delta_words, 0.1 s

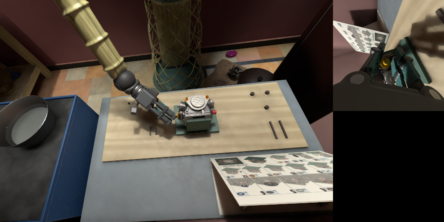R -47 564 277, 73 41 -54, -3 82 57, 27. Camera 670, -9 87 48, 99 10 0

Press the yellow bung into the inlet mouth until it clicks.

R right 0 tipaway 0
